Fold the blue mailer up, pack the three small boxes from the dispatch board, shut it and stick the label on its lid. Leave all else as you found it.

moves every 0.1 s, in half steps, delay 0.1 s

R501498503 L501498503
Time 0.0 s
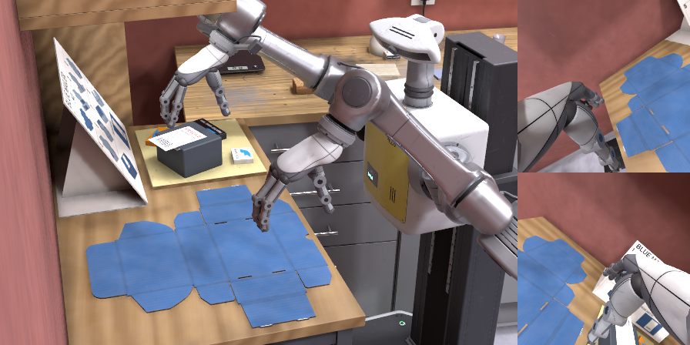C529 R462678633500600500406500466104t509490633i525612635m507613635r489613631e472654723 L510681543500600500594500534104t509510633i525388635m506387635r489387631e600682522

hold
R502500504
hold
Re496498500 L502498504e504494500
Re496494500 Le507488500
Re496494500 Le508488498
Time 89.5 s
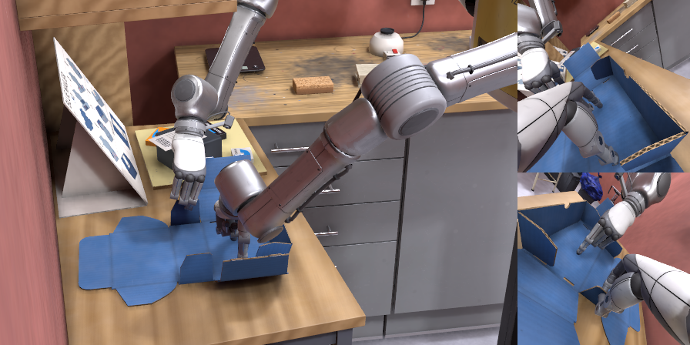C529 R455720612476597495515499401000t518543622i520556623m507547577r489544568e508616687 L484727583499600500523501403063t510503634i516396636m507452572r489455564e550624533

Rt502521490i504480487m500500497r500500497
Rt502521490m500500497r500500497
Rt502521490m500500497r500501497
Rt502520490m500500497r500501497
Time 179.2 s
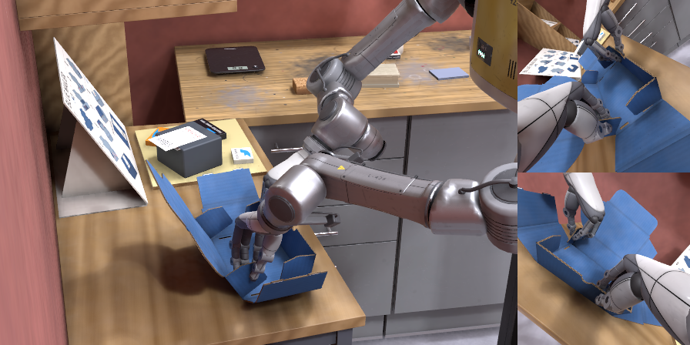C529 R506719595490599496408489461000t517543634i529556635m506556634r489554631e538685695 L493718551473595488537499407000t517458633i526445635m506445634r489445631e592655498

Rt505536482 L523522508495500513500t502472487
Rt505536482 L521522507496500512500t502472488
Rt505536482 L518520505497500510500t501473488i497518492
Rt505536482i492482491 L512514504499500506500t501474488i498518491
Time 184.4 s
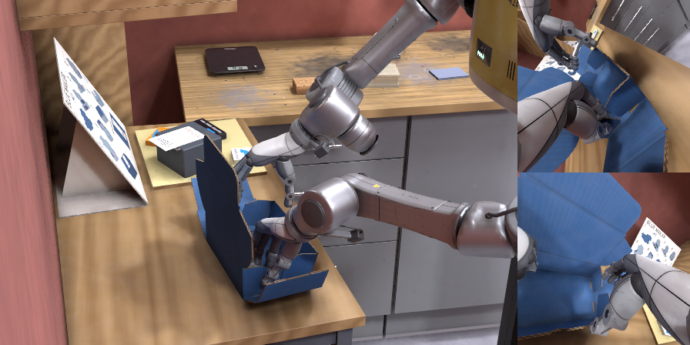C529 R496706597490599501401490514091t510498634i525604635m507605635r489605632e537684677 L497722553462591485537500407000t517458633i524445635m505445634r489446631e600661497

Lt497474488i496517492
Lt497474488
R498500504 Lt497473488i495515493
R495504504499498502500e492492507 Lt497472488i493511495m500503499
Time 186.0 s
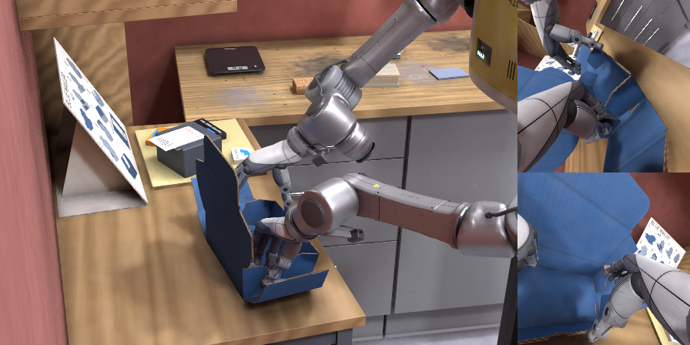C529 R494711597488599502401488510100t509492634i525608635m507609635r489609632e537684680 L497722553462591485537500407000t517458633i525445635m506445634r489446631e600661497

Rt500502500 Lt495474488
Rt500503500 Lt495474488i496518491
R497500501 Lt495474488i495517492
R494500499 Lt495474488
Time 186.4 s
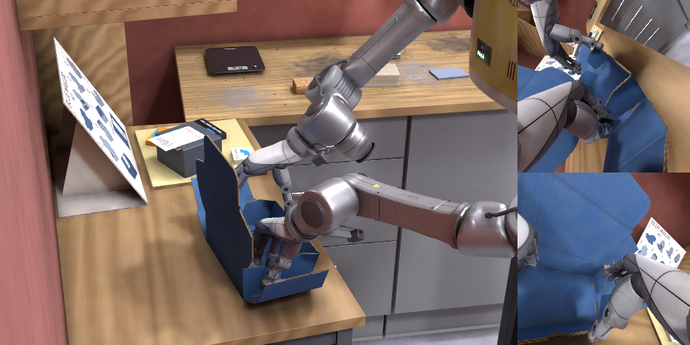C529 R494711597489599502401488510100t509492633i525608635m507609635r489609632e536684679 L497722553462591485537500407000t517458633i526445635m506445634r489446631e600661497

R492500498t501504501 Lt495473488i495516492
R492500498 Lt495472488i493512494
R492500498 Lt495473488i495516492
R492500498 Lt495474488i499521489
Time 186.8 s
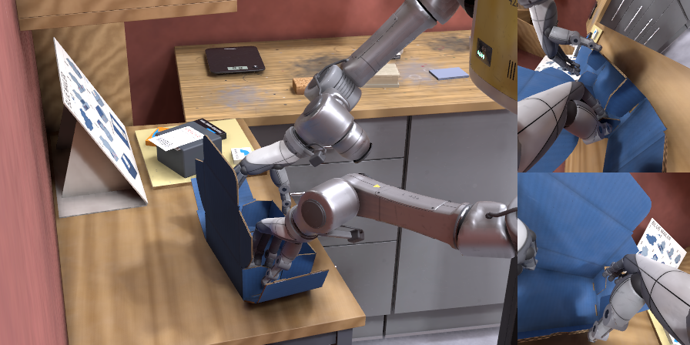C529 R492710596489599502401488510099t509494633i525608635m507609635r489609632e536683679 L497722553462591485537500407000t517458633i525444635m506445634r489446631e600661497

R492500498 Lt494474488i495518491r500501500
R491498500 Lt495473488i493514493
R491496500 Lt495473488i494515493r500502499
R491498500t500502501 Lt495473488i495517492
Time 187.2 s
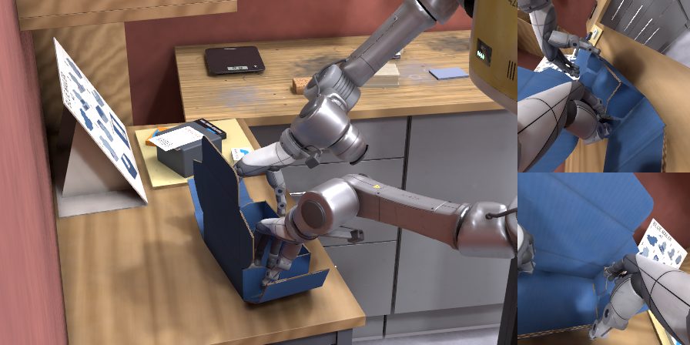C529 R490711596488599502401488510098t509495634i525608635m507609635r489609632e535683678 L497722552462591485538500407000t517459633i524445635m506445634r489446631e600661497

R494498499 Lt494474489i498521490
Lt494475489i500523489
Rt500501500 Lt494474488i498521489
Lt494474488i497519490
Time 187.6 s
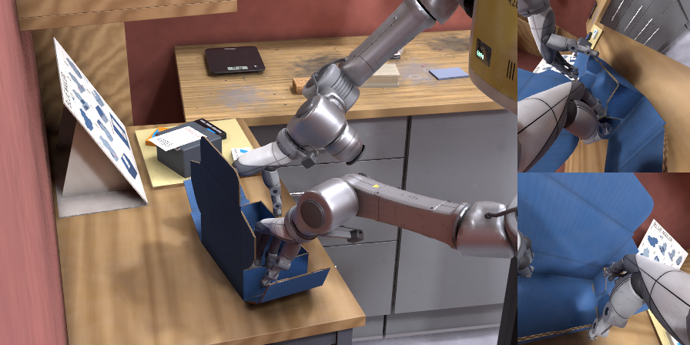C529 R489710595488599502401488510097t509495634i525608635m507609635r489609632e535682678 L497722552462591485538500407000t517459633i524445635m506445634r489446631e600661497

Lt494473488
Lt494474488
Lt493474488
R501498503 Lt493474488
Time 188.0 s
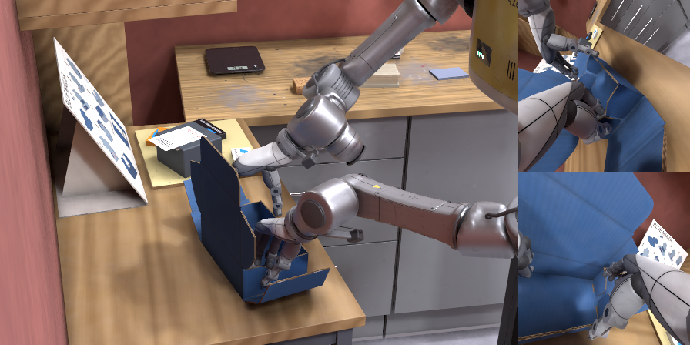C529 R489710595488599502401488510098t509495634i525608635m507609635r489609632e535682678 L497722552462591485538500407000t517458633i523445635m506445634r489446631e600661497

Rt500500501 Lt493474488i497520490
Lt493474488
Lt493474488i497519490
Lt493473488i496517491r500501500
Lt493473488
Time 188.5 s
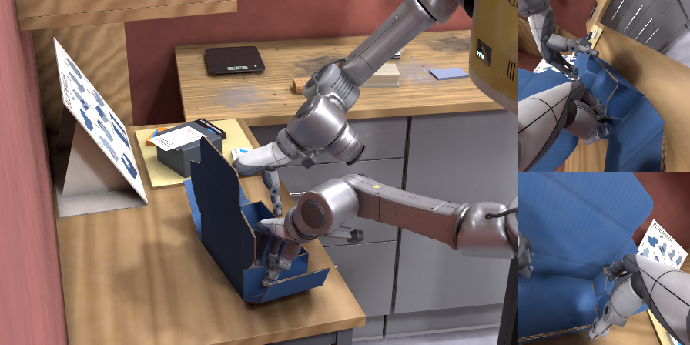C529 R489710595488599502401488510098t509494634i525608635m507609635r489609632e535682678 L497722552462591485538500407000t517458633i524445635m506445634r488446631e600661497

R505496507t500500499 Lt492474488i496518491
R510492510 Lt492474488r500502499
R513488509 Lt492474489i496517492
R511488508 Lt492473488i495515493
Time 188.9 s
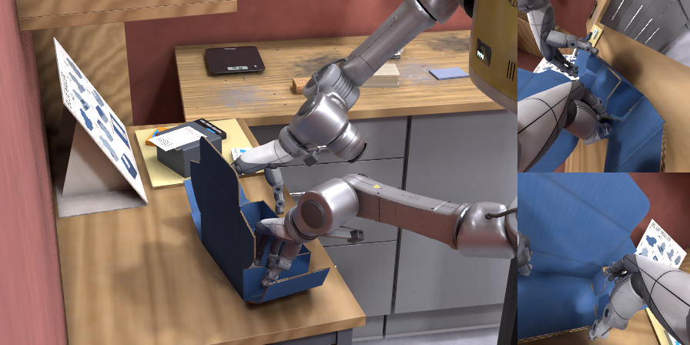C529 R491709597488599501401488510098t509494633i525608635m507609635r489609632e535683679 L497722552462591485538500407000t517459633i524445635m506445634r488446631e600661497

Lt492473488i495517492
Lt492474488
Lt492473488i494515493
Lt492473488
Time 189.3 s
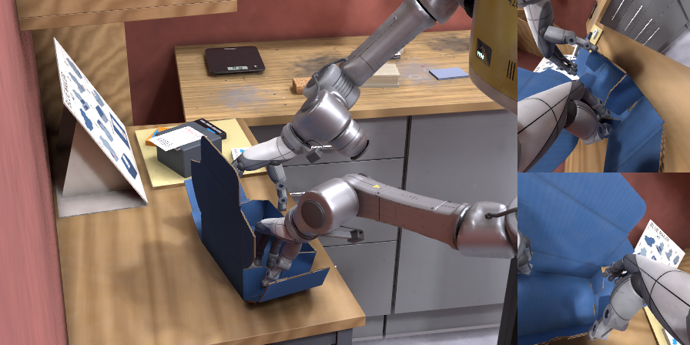C529 R491708597488599502401488510098t509494633i525608635m507609635r489609632e536683679 L497722552462591485538500407000t517459633i528446635m506445634r488446631e600661497

Lt492473488
R503500504 Lt492473488i493513494
R503504504 Lt492472488m501503499
R500506504 Lt492472488
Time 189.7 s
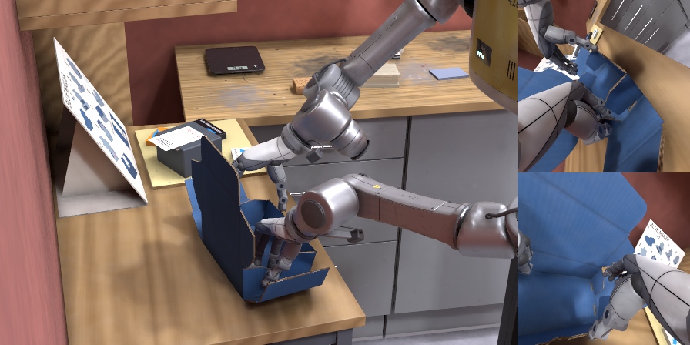C529 R491709597488599502401488510098t509494633i525608635m507609635r489609632e536683679 L497722552462591485538500407000t517460633i529447635m506445634r488446631e600661497

R500506504 Lt492472488m500503499
R501506503 Lt493472488i492514493r501503499
R501504503 Lt493472488
R499504502t500500501 Lt493472488i493515492
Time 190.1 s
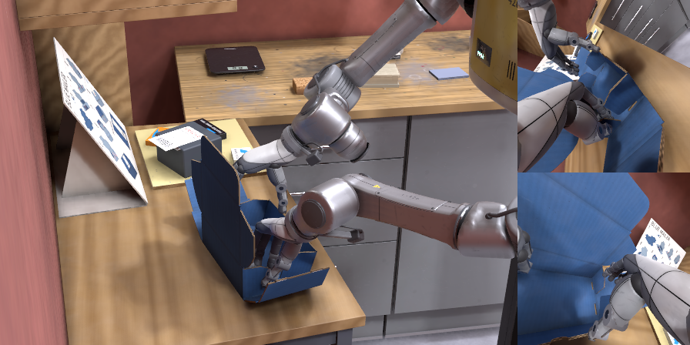C529 R491710597488599502401488510099t509493633i525608635m507609635r489609632e536683679 L497722553462591485538500407000t517459633i527446635m506445634r489445631e600661497

R499506502 Lt493473488i494518491
R499504502t500502501 Lt492474488i496520490
Rt501504501 Lt492474488i498521489m500504498
Rt501504501 Lt492474489i497520490
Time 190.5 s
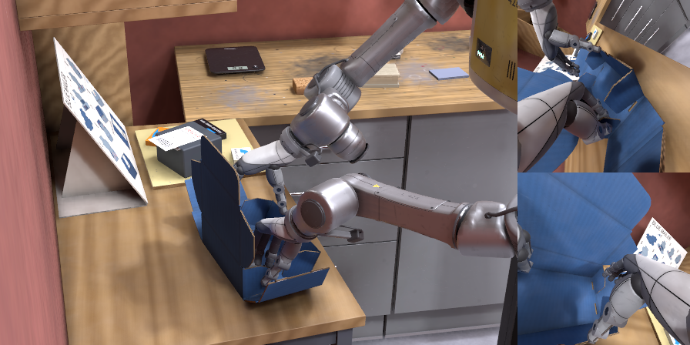C529 R491711597489599502401488510101t509491633i525608635m507609635r489609632e536684679 L497722553462591485537500407000t517459633i525446635m506445634r489446631e600661497

Rt501505501 Lt492474488i496519490
Rt501506501 Lt492474488i496518491
R501492503 Lt492474488
R501480503t501506501e491488500 Lt492474488
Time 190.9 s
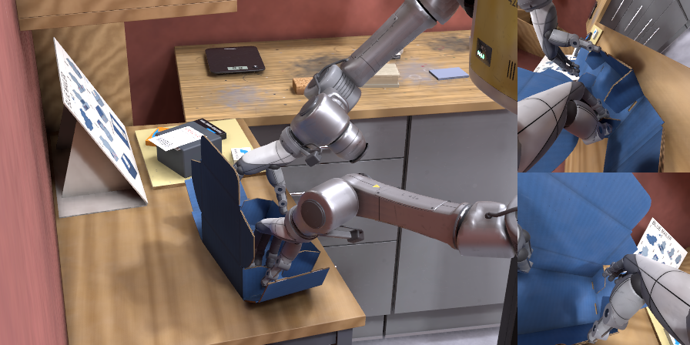C529 R491710597489599502401489510098t509494634i525608635m507609635r489609632e536683679 L497722553462591485537500407000t517459633i524445635m506445634r489446631e600661497

R502476505499490502500e485484515 Lt492474488
R503480506500474500500t500498500 Lt492474488
R504484509501464498500 Lt492474488
R504486509499462497500 Lt492474489
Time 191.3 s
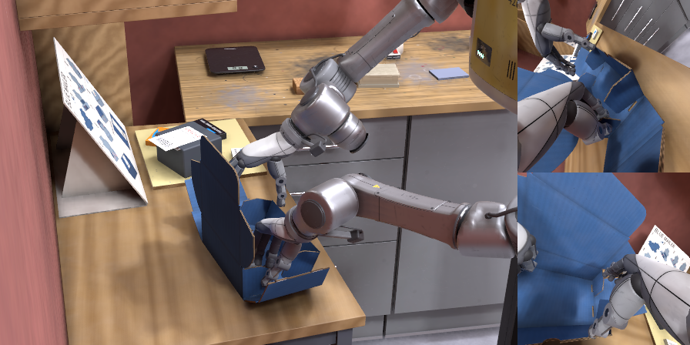C529 R491706598489599500401489494098t509495634i525608635m507609635r489609632e533680685 L497722553462591485537500407000t517459633i524445635m506445634r489446631e600661497

R504486509499462497500t500499500 Lt491474489
R504486509499462497500 Lt491474489
R504486509499462497500e484476550 Lt491474488
R504488509499462497500e482472550 Lt491474488
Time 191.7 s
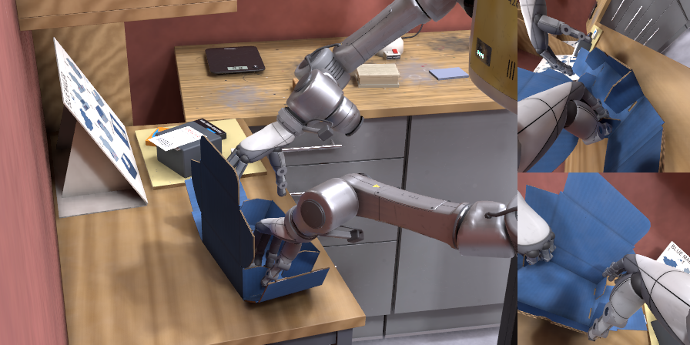C529 R492703600491600497408491463099t509494634i525608635m507609635r489609632e530676696 L497722553462591485537500407000t517459633i524445635m506445634r489446631e600661497

R505490507501462498500 Lt491474489
R503492506502462501500i500501500r500501500 Lt491474489
R503494504502462501500 Lt491474489
R503496504502462501500 Lt491474489
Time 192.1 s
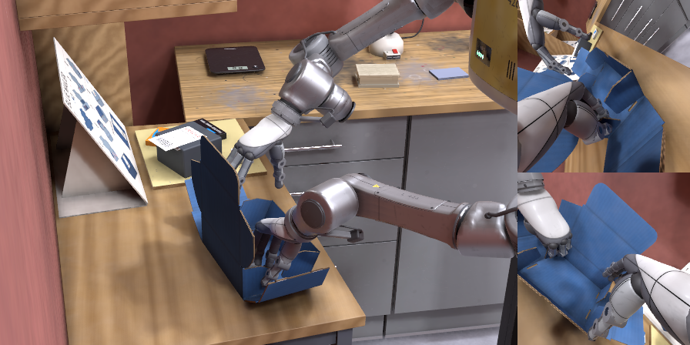C529 R493702600491600497422491438099t509494634i525609635m507609635r489609632e527671704 L497722553462591485537500407000t517459633i524446635m506445634r489446631e600661497

R503496504504462502500 Lt491474488
R504496502504462502500t500499500m500501500r500501500 Lt491474488
R502496501504462502500 Lt491474488
R501496503504462502500 Lt491474489
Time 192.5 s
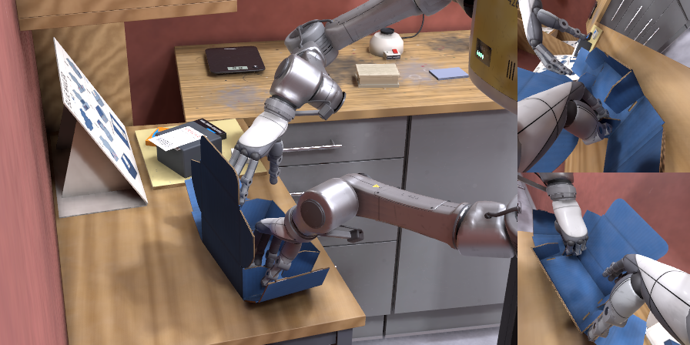C529 R493702600490600498441492420101t509493634i525609635m507609635r489610632e525665709 L497722553462591485537500407000t517459633i524445635m506445634r489446631e600661497

R503496504504462502500i500501500m500501500 Lt491474489
R504496502504462502500 Lt491474489
R502496501504462502500e479452509 Lt491474488
R504498502504462502500t500499500m500501500r500501500 Lt491474488
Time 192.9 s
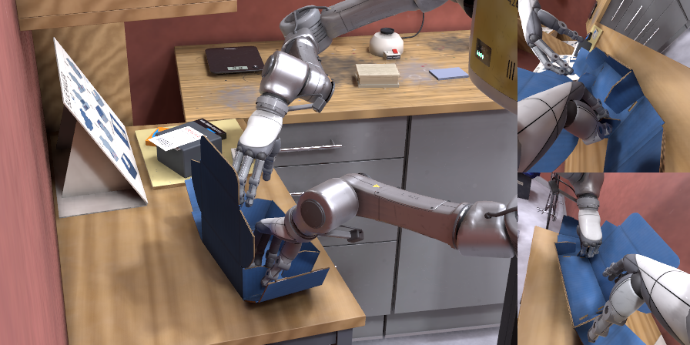C529 R494702600489599498466494406101t509493634i525611635m507610635r489610632e521656713 L497722553462591485537500407000t517459633i524446635m506445634r489446631e600661497

R501496503504464502500 Lt491474488
R501496503504464502500 Lt491474489
R501496503505462503500i500501500r500501500 Lt491474489
R504498502505462503500 Lt491474489
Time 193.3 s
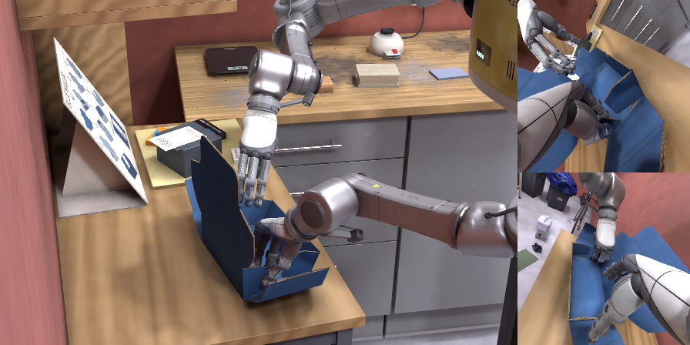C529 R494701601487599498498498400103t509492634i525612635m507611635r489612632e517646713 L497722553462591485537500407000t517459633i524445635m506445634r489446631e600661497

R504498502504464502500t500499500 Lt491474488
R504498502503464504500 Lt491474488
R504498502500462504500 Lt491474488
R505500503497462505500 Lt491474489
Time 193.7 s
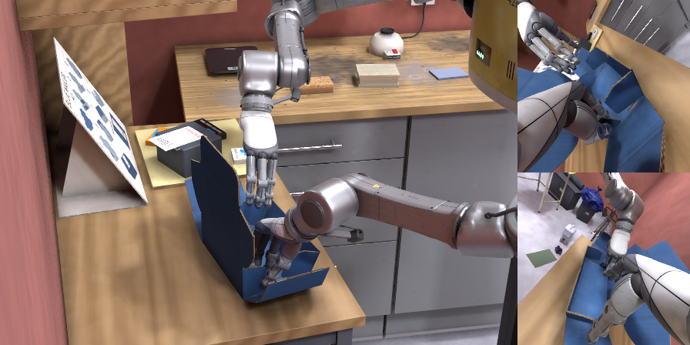C529 R494701601485599496523499403104t509491633i525612635m507611635r489612632e514639711 L497722553462591485537500407000t517459633i524445635m506445634r489446631e600661497

R505502503494464506500 Lt491474489
R504504502495464509500 Lt492474489
R504504502495464509500 Lt492474489
R504504502495464509500 Lt492474488
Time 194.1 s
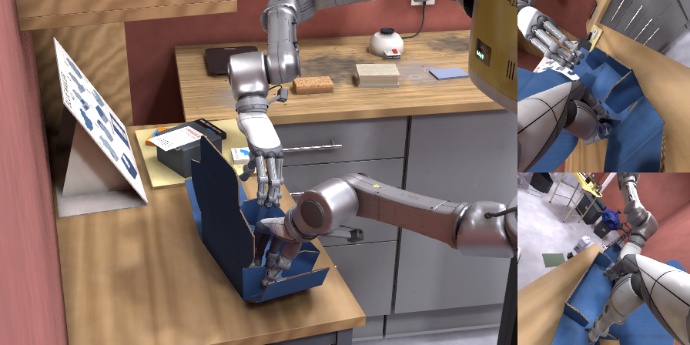C529 R494702601481597487549498413104t509491633i525612635m507611635r489612632e514637710 L497722553462591485537500407000t517459633i524446635m506445634r489446631e600661497

R504504502496464507500 Lt492474488
R504506505494464506500 Lt492474488
R503504504493462508500 Lt492474489
R503506504495462509500 Lt492474489
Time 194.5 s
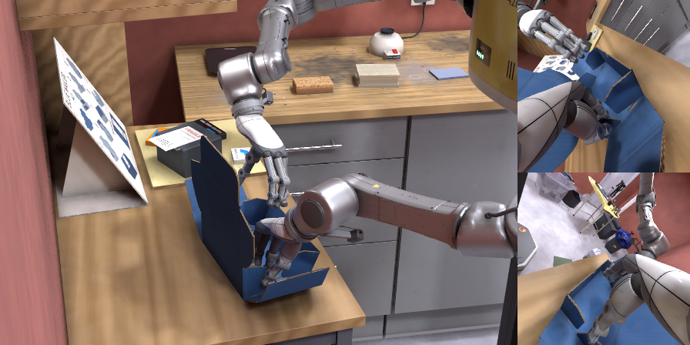C529 R495704601480595476574498432104t509491633i525612635m507611635r489612632e514639708 L497722553462591485537500407000t517459633i524445635m506445634r489446631e600661497

R504506502496464507500 Lt492474489
R501510503494464506500 Lt492474489
R500516504493464505500 Lt492474488
R500522504493464505500e499516472 Lt492474488
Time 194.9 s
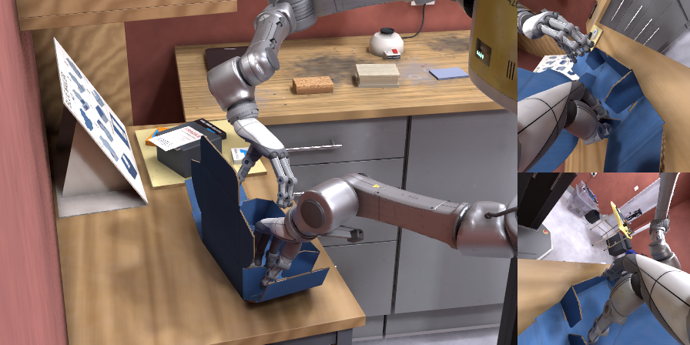C529 R495706601483593468588499452104t509491633i525612635m507611635r489612632e514642705 L497722553462591485537500407000t517459633i524446635m506445634r489446631e600661497

R499524506493464505500 Lt492474488r500503499
R497522505491464504500 Lt492474489
R500516504494476503500 Lt492474489
Lt492474489r500504498
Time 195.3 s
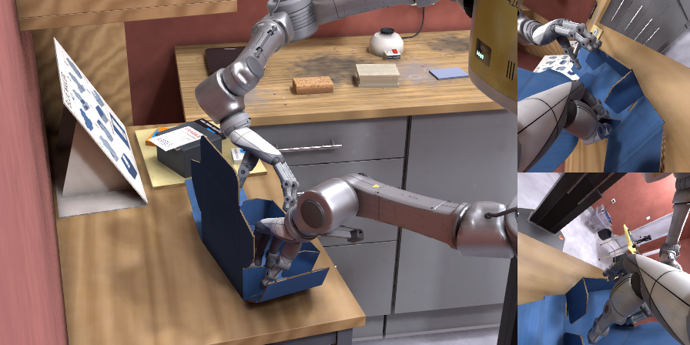C529 R495711601490590458597499475104t509491633i525612635m507611635r489612632e514646700 L497722553462591485537500407000t517459633i524445635m506445634r489446631e600661497

Lt492474489i497517492
R501498503 Lt492474489
Lt492474489i497518491r500503499
Lt492474489i498519490
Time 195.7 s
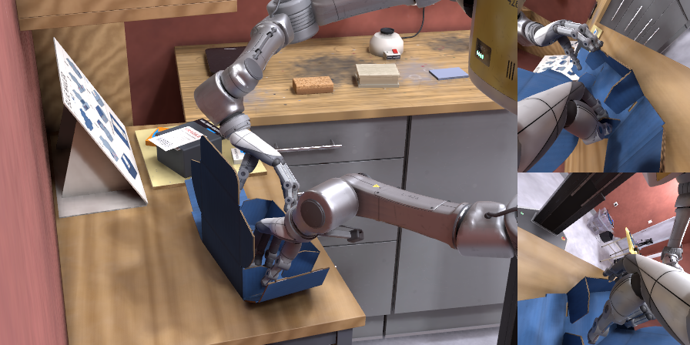C529 R495711601489590459597500475104t509491633i525612635m507611635r489612632e514646700 L497722553462591485537500407000t517459633i523445635m506445634r489446631e600661497

Lt492474489i497519491
R503504504492500502500 Lt492474488i497516492
R502508505484500505500 Lt492473488r500504498
R497508505485500503500 Lt492474489i497517492
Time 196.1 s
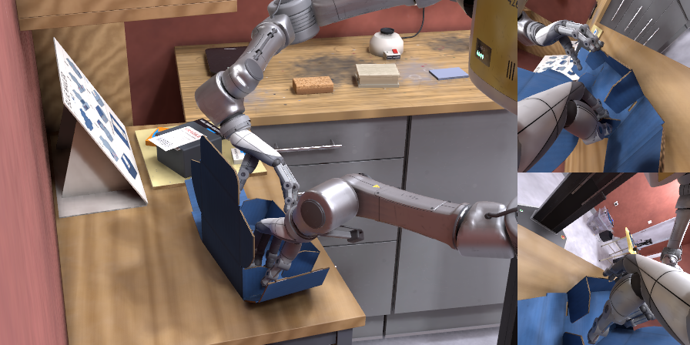C529 R495712601488588454597500475104t509491633i525612635m507611635r489612632e515648703 L497722553462591485537500407000t517459633i521445635m506445634r489446631e600661497

R493504501492500502500 Lt492474489i499521489
R491500495500500500500 Lt492474489r500503499
R490494493504500500500 Lt492474489i497518491
R490494493505500498500 Lt492473488i497515492
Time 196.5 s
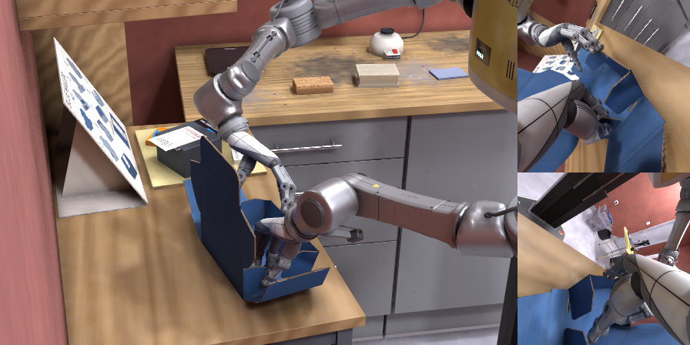C529 R492712601488587452597500475104t509491633i525612635m507611635r489612632e515648702 L497722553462591484537500407000t517459633i526446635m506445634r489447631e600661497

R489494494505500498500i499499500 Lt492473488i496514493
R488494493507500499500 Lt492473488i497516492r500504498
R488494493507500499500 Lt492474489i497518491
R489494494507500499500 Lt492474489i496516493
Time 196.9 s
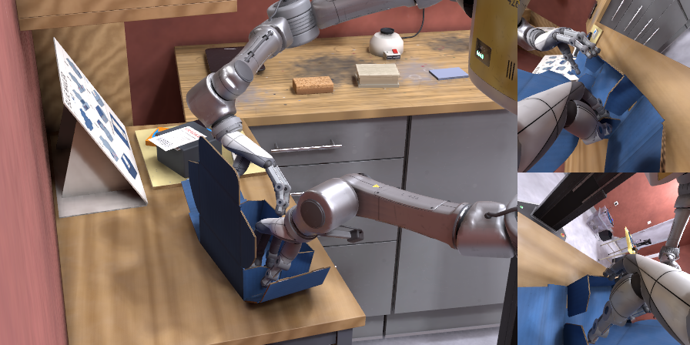C529 R489711599489589457597500475104t509491633i525612635m507611635r489612632e514647697 L497722553462591484537500407000t517459633i525445635m506445634r489447631e600661497

R489496494505500498500 Lt492474488i497518491
Ri500498501 Lt492473488i495513494r500503499
R500498500503502499500 Lt492473488i495512495
Lt492473489i495513494
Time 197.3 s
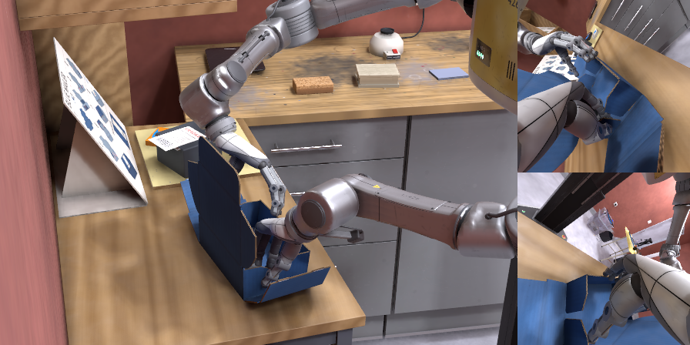C529 R488711598490591459597499475104t509491633i525612635m507611635r489612632e513646694 L497722553462591485538500407000t517459633i526445635m506445634r489447631e600661497

Lt492474489i495515493
R501500503499500502500 Lt492474489i496516492
Lt491475489i498521489r500504498
R502498501 Lt492475489i501524487
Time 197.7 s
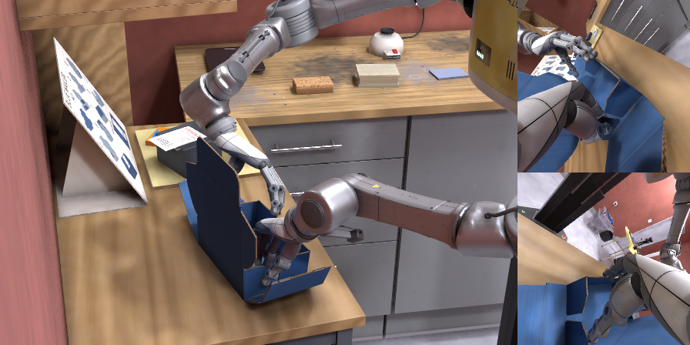C529 R488711598490591459597500475104t509491633i525611635m507611635r489612632e513646694 L496722553462591485537500407000t517458633i523445635m506445634r489448631e600661497

Lt492475489i499522489
R500500500502494505500 Lt492473488i497517492r500502499
R498504499503492511500e495490484 Lt492473488i496515493
R496504500503496511500 Lt492473488i497517492
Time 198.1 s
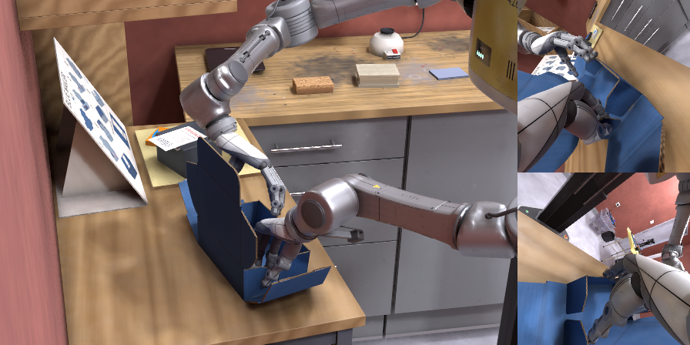C529 R488711598488591459598503478104t509491633i525611635m506612635r489612632e513644693 L497722553462591485537500407000t517459633i521445635m506445634r489447631e600661497

R493506501502498508500i500499500 Lt492474489i498521490
R493508501 Lt492474489
R493508501 Lt492474489i497518491
Rm503498501 Lt492473488i496515493
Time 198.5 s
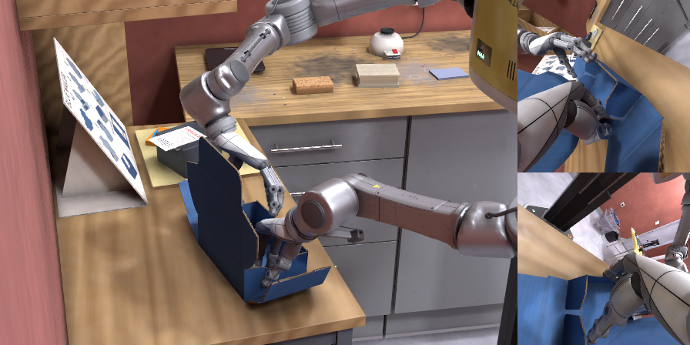C529 R486711598487590459598505479103t509491633i525610636m504612634r489612632e512644692 L497722552462591485538500407000t517460634i526446635m506446634r489447631e600661497

Lt492472488i496513494
Ri500501499m504499502 Lt492472488
Rm505499502 Lt492472488
R500510504501500503500i500502499 Lt492472488i495513494
R498514504499498497500i500502498m505499501 Lt492472488m500502499
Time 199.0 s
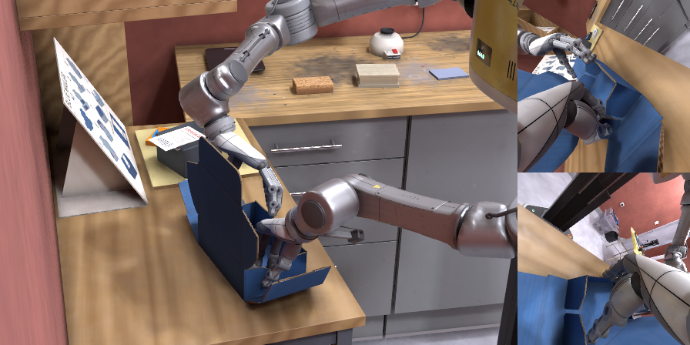C529 R486710598487590459598505479103t509491633i525609636m505611636r489612632e512644692 L497722552462591484538500407000t517460634i527446635m506446634r489447631e600661497

R496518503500496491500i500504498m505499501 Lt492472488
R496518503501496494500i500505498m506499501 Lt492472488i495514493
R499518502501498498500i500505497 Lt492473488i495515493
R501518503502500501500i499505497 Lt492473488i495516492
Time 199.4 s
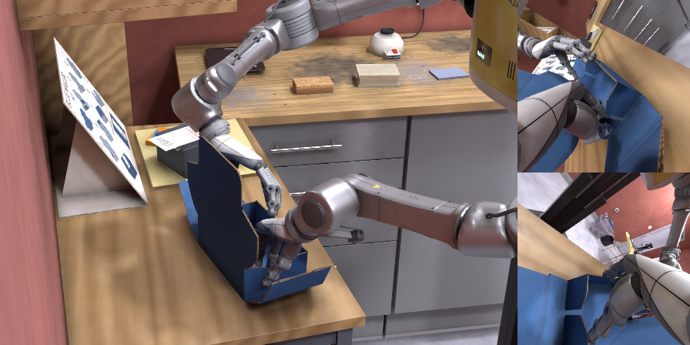C529 R486712597495590457598496481104t509491633i526612635m506613635r489612632e513646688 L497722553462591485538500407000t517459633i524445635m506445634r489447631e600661497

R501518503i499505497m505496501 Lt492474488i496518491
R499518502503500504500i499505497m505495501 Lt492473488i494514493
R499518502 Lt492472488i493509496
Rm505493502 Lt492472488i495515493
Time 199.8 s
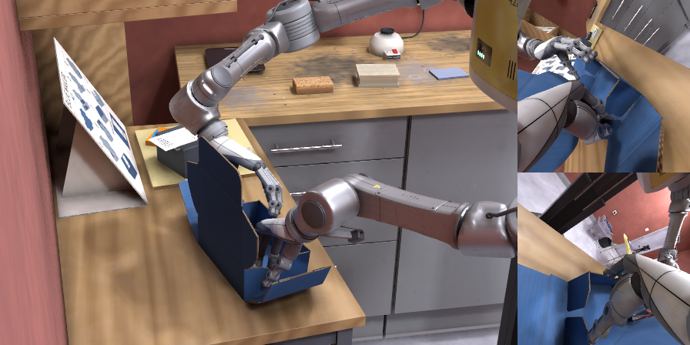C529 R486712598497590456598494482104t509490633i526615634m506615634r489612632e513647687 L497722553462591485538500407000t517459633i524445635m506445634r489447631e600661497

Rt500501500i499503498m505491502 Lt492474489i497520491m500503499
Ri499503498m505490502 Lt491475489i498523489
Rm505489502 Lt491475489i499524488m500504498
Rm505488502 Lt492474488i497520490
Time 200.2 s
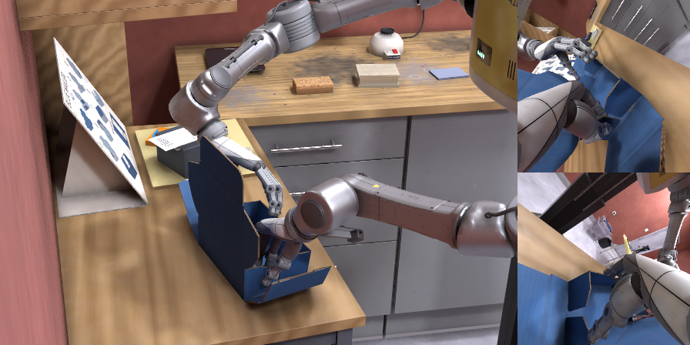C529 R486712598497590456598494482104t509491633i526616634m507616634r489612632e513647687 L497722553462591485537500407000t517459634i523445635m507445634r489448631e600661497

Ri498502498m504487503 Lt492473488i497517492
R497516501i498502498m504486503 Lt492472488i496515493m499502499
Rt500502501i499502498m504486503 Lt492472488i496516492
Ri499503498m504485503 Lt492473488i498520490
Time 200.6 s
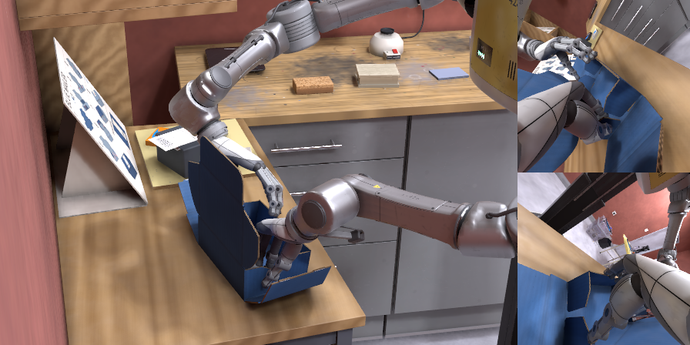C529 R487712598498590456598494482104t509491633i525615634m507615634r489612632e513647687 L497722553462591485537500407000t517459634i524445636m506445634r489447631e600661497

Lt492473488i497518491m500503499
Ri500503498m503485503 Lt492472488i494511495
Rt500501500i500503498m503485503 Lt492472488i496515493
Ri501504498m503484503 Lt492473488i497519491
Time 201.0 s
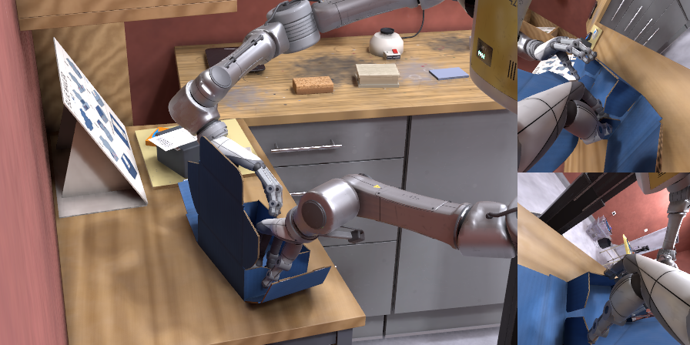C529 R487712598498590456598494482104t509491634i524615634m507614635r489612632e513647687 L497722553462591485538500407000t517459634i524445636m506445635r489447631e600661497

Lt492473488i495516492
Ri501501499 Lt492472488i494514494
Ri500498501m503484502 Lt492473488i496518491
Rt500502500i500498501 Lt492473488i496519491
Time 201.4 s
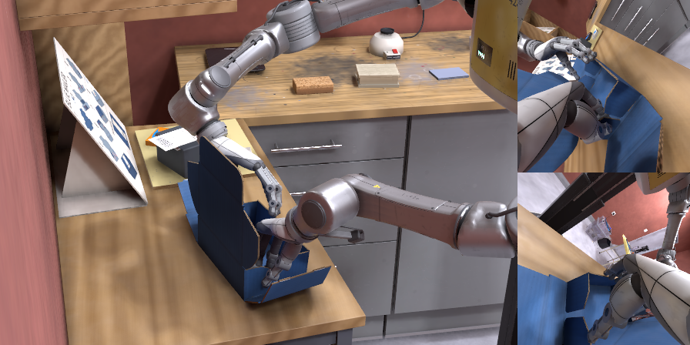C529 R487712597498590456598494482104t509491633i525613635m506612635r489612632e513647687 L497722553462591485537500407000t517459634i525444636m506445635r489447631e600661497

Ri500499500 Lt492474488
Rt500502500m504486502 Lt492473488i495517491r500502499
Lt492473488i495517492
Rt500502500m505487502 Lt492473488i495515493
